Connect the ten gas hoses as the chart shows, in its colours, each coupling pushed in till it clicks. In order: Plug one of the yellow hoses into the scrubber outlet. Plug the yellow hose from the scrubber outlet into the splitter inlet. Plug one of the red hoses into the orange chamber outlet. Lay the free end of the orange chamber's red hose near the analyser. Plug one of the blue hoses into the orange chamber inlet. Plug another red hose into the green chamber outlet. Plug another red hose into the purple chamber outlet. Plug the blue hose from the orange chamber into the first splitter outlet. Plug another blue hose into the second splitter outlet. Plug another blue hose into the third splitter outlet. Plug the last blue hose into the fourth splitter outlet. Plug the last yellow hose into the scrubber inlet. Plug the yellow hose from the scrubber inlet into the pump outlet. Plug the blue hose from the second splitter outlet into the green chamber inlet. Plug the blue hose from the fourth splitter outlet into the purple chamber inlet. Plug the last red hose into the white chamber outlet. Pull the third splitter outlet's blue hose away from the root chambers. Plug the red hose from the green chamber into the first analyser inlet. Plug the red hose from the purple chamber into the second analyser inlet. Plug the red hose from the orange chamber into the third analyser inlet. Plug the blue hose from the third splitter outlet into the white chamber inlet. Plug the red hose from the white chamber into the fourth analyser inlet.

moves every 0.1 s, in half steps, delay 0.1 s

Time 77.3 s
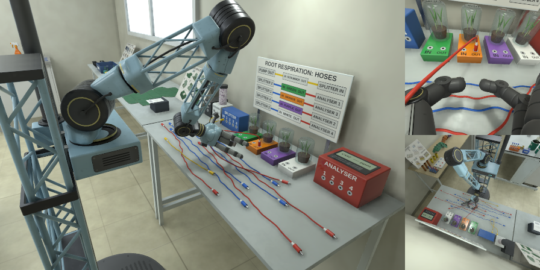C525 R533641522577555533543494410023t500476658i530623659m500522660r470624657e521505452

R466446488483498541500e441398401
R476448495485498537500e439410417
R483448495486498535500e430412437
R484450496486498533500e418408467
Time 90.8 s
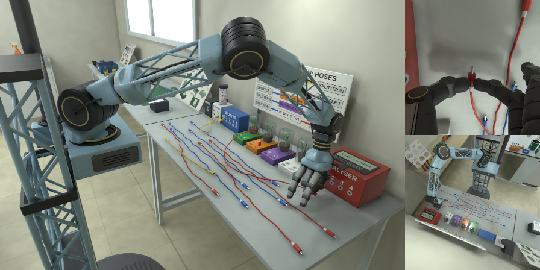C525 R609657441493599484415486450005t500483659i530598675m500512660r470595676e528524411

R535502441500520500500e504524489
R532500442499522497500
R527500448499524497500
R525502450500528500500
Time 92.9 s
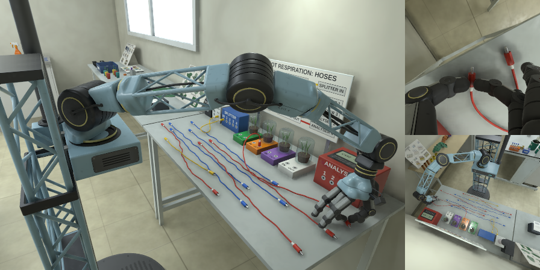C525 R624662411486598490401486500005t500483659i530598675m500512660r470595676e531543405

R499508502
R500508500
R500508500500502500500
R502508501
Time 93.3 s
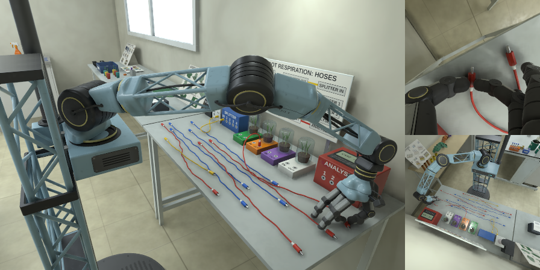C525 R624664411486598490401486500005t500483659i530598675m500512660r470595676e531544405

R500498500500500500500
hold
hold
hold
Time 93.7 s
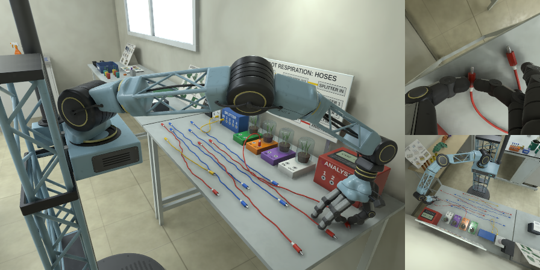C525 R624664411486598490401486500005t500483659i530598675m500512660r470595676e531544405

hold
R500500500
Rt500505497m500493497
Rt500501500m500499500
Rt500499500m500501500
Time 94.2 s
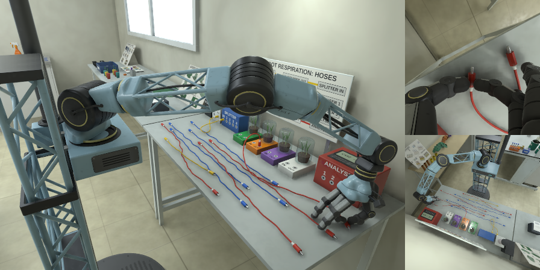C525 R624664411486598490401486500005t500483659i530598675m500512660r470595676e531544405

hold
Rt500498500m500502500
Rt500498500
Rt500495500m500504500
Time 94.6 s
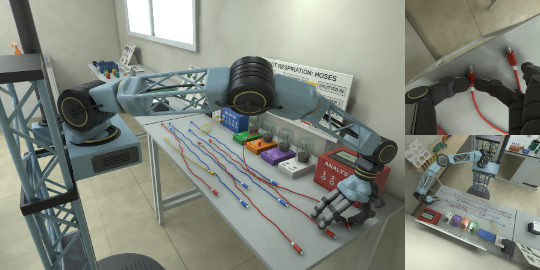C525 R624664411486598490401486500008t500482659i530598675m500513660r470595676e531544405

Rt500493500i500512493m500508500r500513493
Rt500494499i500516490r500517491
Rt500498499i500516490r500517490
Ri500515489r500515490
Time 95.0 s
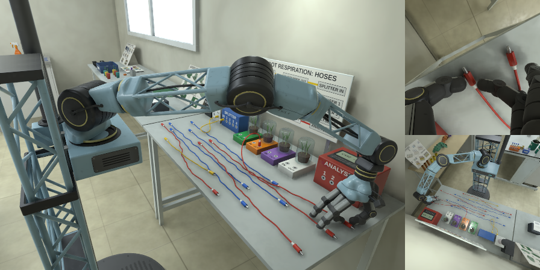C525 R624664411486598490401486500021t500476658i530609669m500520660r470608669e531544405

Ri500512491r500513490
R500494500r500510492
R500480500i500504496
R499466502
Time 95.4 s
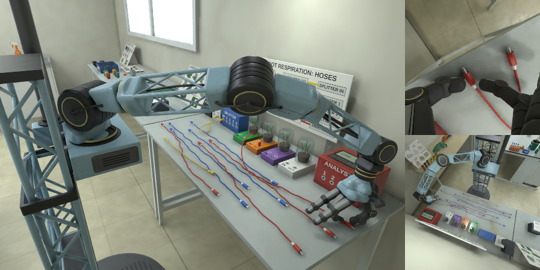C525 R624663411486598490401486500022t500476658i530624658m500521661r470623659e531543405

R499460502i500502498
R500466500i500503497r500501499
Ri500503497
Ri500505496
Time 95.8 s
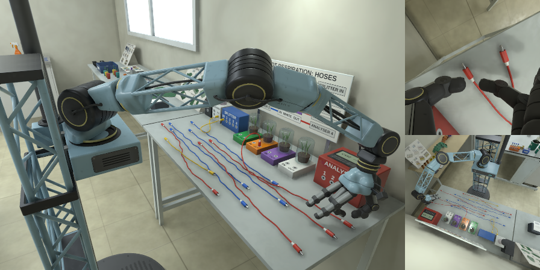C525 R624656411486599490401486500022t500476658i530621661m500521661r470624657e530538404

Ri500505496
hold
R493496508500498500500
R479492524500492500500
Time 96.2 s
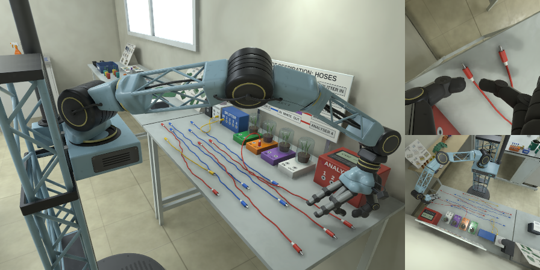C525 R624656411486598490401486500022t500476658i530624658m500521661r470625657e530538404

R464486546498486499500
R447480567498480499500
R432476583497476501500
R425472590496472498500
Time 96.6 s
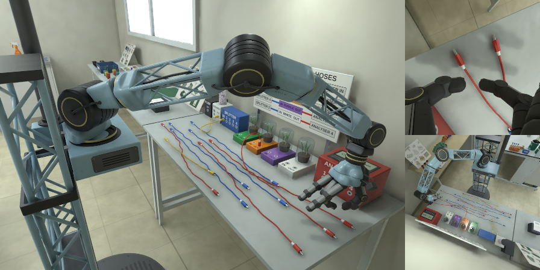C525 R615653422488598487402486489022t500476658i530625657m500521661r470625657e526525406

R423474594497470497500e474418533
R423480594499472497500e475428535
R424488592501472498500e476440531
R423494594503472499500e479450530
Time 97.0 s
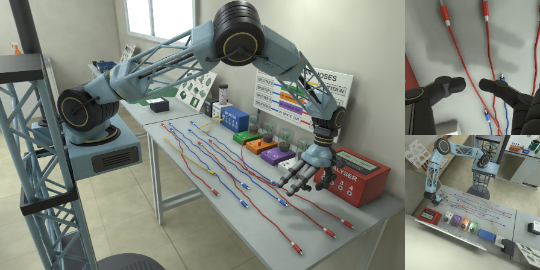C525 R599648442494598483406489469022t500476658i530625657m500521661r470625657e521509413

R421500593505472498500
R421504593505472498500
R425508590505474498500
R429514585507476499500
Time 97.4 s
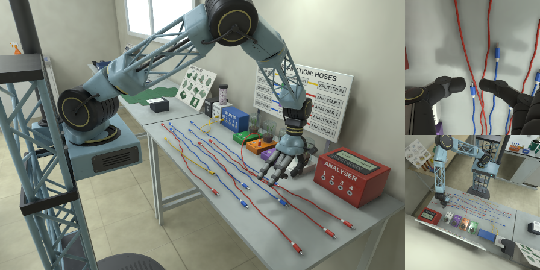C525 R583649461500599485414492449022t500476658i530625657m500521661r470625657e517500420

R444522568507482499500
R469534535
R489536511
R499522502501500503500
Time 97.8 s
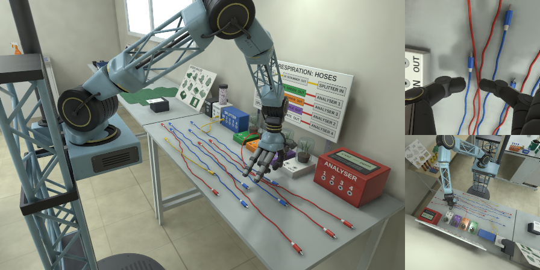C525 R573654473502599488420495440022t500476658i530625657m500521661r470625657e518501425

R500506500
hold
hold
R503500499
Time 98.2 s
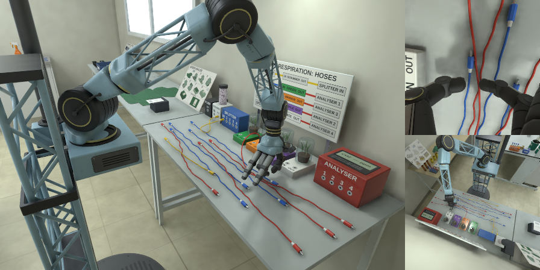C525 R573656473502599488420494440022t500476658i530625657m500521661r470625657e519502424

R503502497
R505506493
R507508492
R507508492
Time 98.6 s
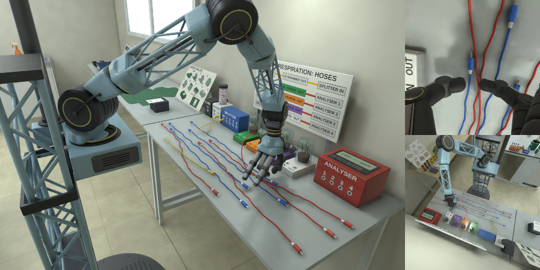C525 R574657472502599488420494440022t500476658i530625657m500521661r470625657e519503424

R507506494
R507506494
R507506494500498500500
R505506493
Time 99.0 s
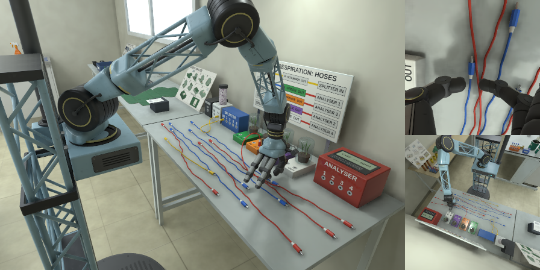C525 R576658471501599488420494440022t500476658i530625657m500521661r470625657e520505423

R505506493
R505506493
R507508494
R507508494
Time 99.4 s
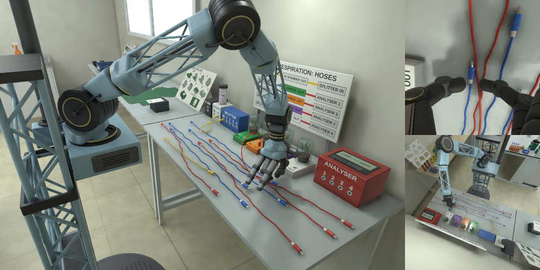C525 R577660469501599488421494440022t500476658i530625657m500521661r470625657e521506422

R505508493
R505508493
R503510497
R501510498
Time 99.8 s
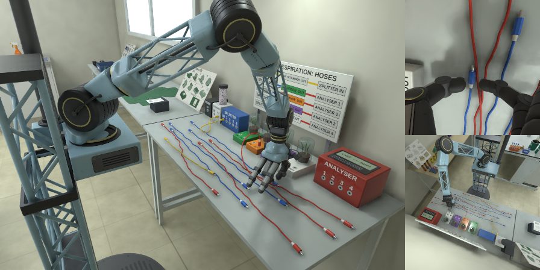C525 R578662468501599489420494440022t500476658i530625657m500521661r470625657e522508422

R500510500
R500508500
R500506500
R500506500
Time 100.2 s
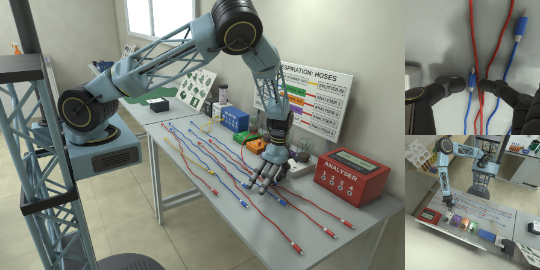C525 R578664468501599489420494440022t500476658i530625657m500521661r470625657e522509422

R500506500
R500506500
R500506500
R498506499
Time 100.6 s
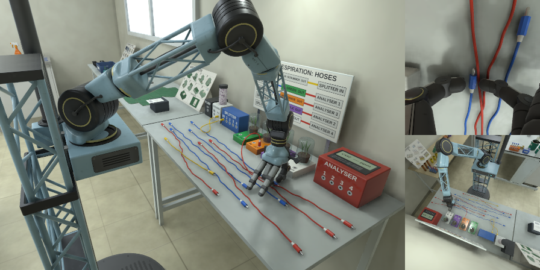C525 R578665468502599489420494440022t500476658i530625657m500521661r470625657e523510422

R500506500
R500508500
R500500500
hold
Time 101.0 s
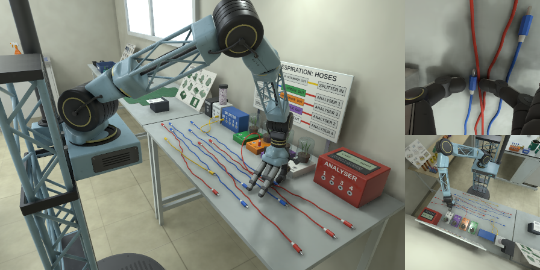C525 R578666468502599488420494440022t500477657i530625657m500522660r470625657e523510422

hold
hold
hold
hold
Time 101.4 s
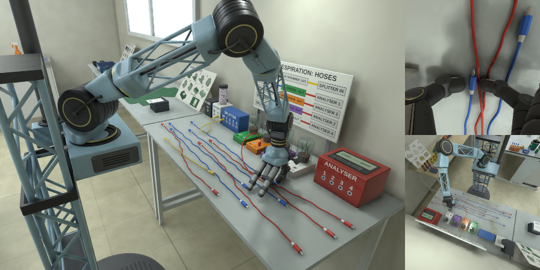C525 R578666468501599488420494440022t500477658i530625657m500521660r470625657e523510422

R501494503501498498500
R502488505
R502490512
R501496520
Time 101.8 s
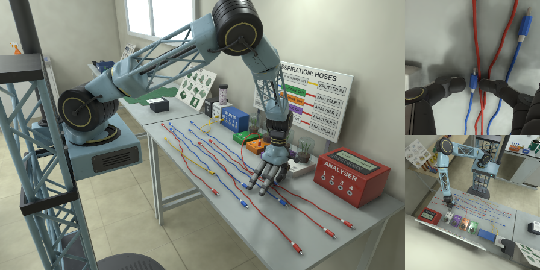C525 R578664469502599489421495439022t500477658i530625657m500521660r470625657e523509423

R494500526
R486500524
R488500514
hold
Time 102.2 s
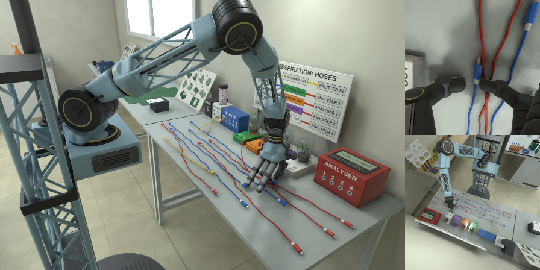C525 R577664474502599489421495439022t500477658i530625657m500521660r470625657e523509426

hold
hold
R499502502
R499506502
R500508500
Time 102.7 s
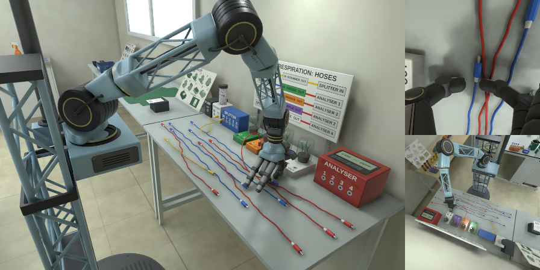C525 R576664474502599489421495439022t500477658i530625657m500521660r470625657e523509426

R500500500
hold
R500498500r500498502
Rr500499501
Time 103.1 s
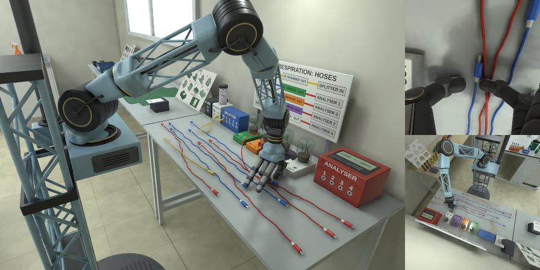C525 R576665474502599489421495439022t500477658i530625657m500521660r470625656e523509426

hold
Rr500499501
hold
R499500497
R498502495t500501500m500499500
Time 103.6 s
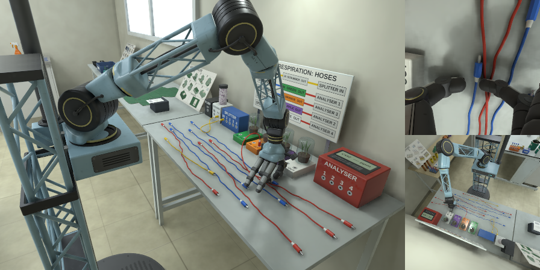C525 R576664474502599489421495439022t500477658i530625657m500521660r470625656e523509426

R498502495t500504500m500495500
Rt500505500m500495500
Rm500495500
R501500498t500504500m500495499
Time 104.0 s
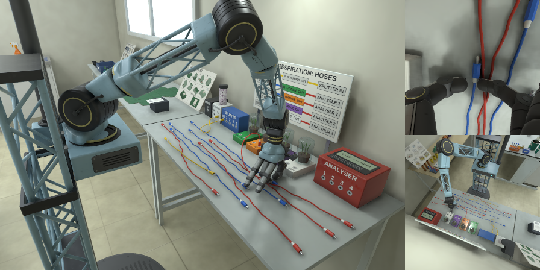C525 R576665473502599489421494439013t500480658i530625657m500517660r470625656e523509425

Rt500503500m500495500
Rt500503500m500495500
Rt500504500m500495500
Rt500504500m500495500
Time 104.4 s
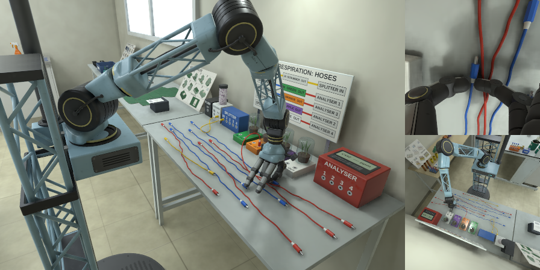C525 R576665473502599489421495439004t500484658i530625657m500511660r470625656e523509425

Rt500504500m500495500
Rt500504500m500497500
R500498500t500502498i500499501m500496497r500498502
R500494500t500504496i500495504m500491493r500493506
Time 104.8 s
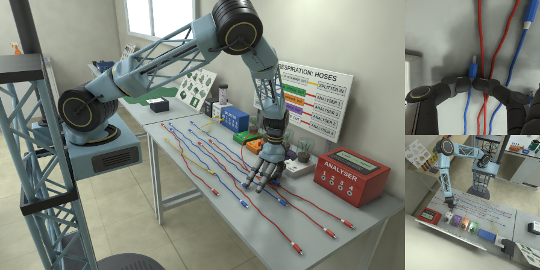C525 R576664473502599489421495439000t500486659i530625657m500510662r470625657e523509425

R500488500t500507494i500493506m500486490r500493506
R500482500i500493506r500493506
R500474500t500507496i500492506m500489493r500492506
R498464499t500504498i500492506m500493496r500492506
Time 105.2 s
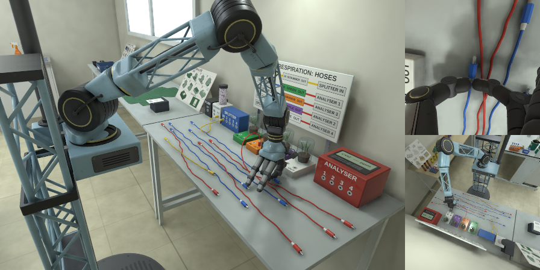C525 R576661473502599489421495439000t500485658i530617664m500509660r470617664e521506424

R497472501i500492506r500492506
R499488502i500492505r500492505
Ri500492505r500492505
Ri500495503r500493504
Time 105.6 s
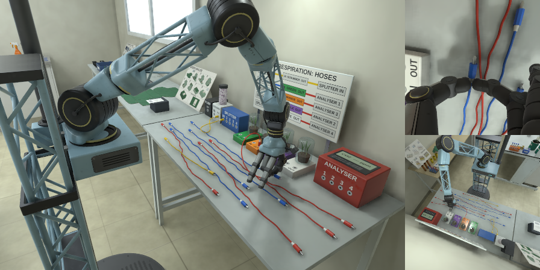C525 R576657473502599489421495439000t500485658i530606671m500509660r470607670e520504424

R499498497i500494503r500493504
R487498484501510503500
R471498465501522507500i500496502r500495502
R451498439502534512500i500496502m500492496
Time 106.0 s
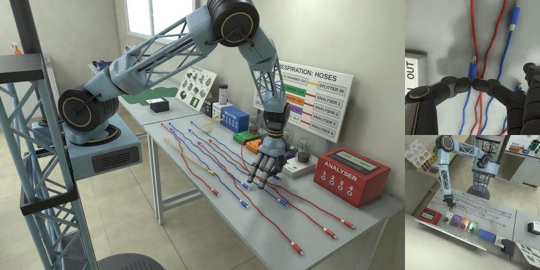C525 R573657470499599489417494445000t500485658i530601674m500509660r470600674e519503421

R437498421502544516500t500505497i500496502m500491495r500497501
R434500417500548517500t500506497m500490494r500496501
R438502423500544517500t500507496i500497501m500488493
R457514450499530513500t500508495m500487492r500498501
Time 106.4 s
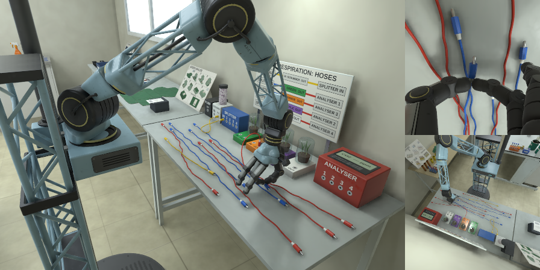C525 R560657454486599492405484474000t500485658i530597676m500509661r470595676e514499410

R480526475t500509495m500486491
R496522494t500508495i500499500m500487492
Rt500506497i500498501m500491495r500499501
Rt500504498m500493496
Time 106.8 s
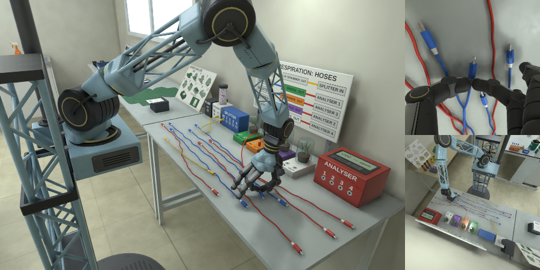C525 R557661451483598493404482480000t500485658i530594676m500509661r470595676e515502408

R500500500
Ri500501500
hold
R500500500
R500504500
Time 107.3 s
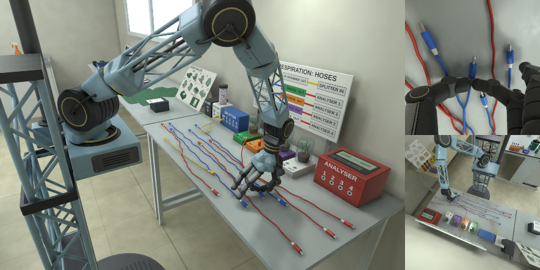C525 R557661451483598493404482479000t500485658i530595677m500509661r470594677e515502408

R500508500
R500510500
R500510500
R499510502
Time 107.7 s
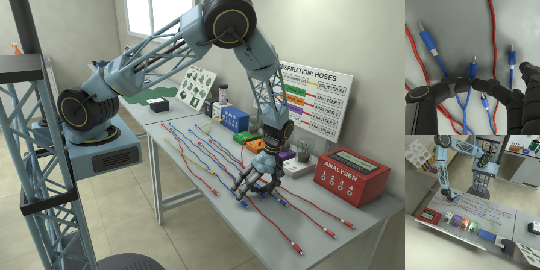C525 R557663450483598493404482480000t500485658i530595677m500509661r470594677e516503409

R499508502
R500508500
R500508500
R498510499
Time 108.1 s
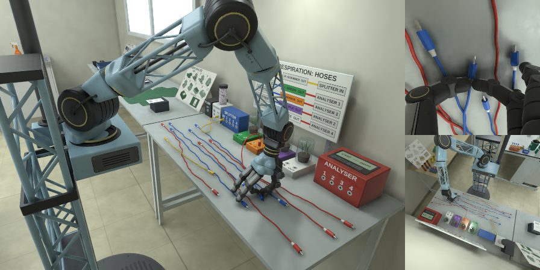C525 R557665451483598493404482479000t500485658i530595677m500509660r470594677e517504409

R500500500t500505497m500492496r500501499
Rt500505497
R498500499
Rm500492495
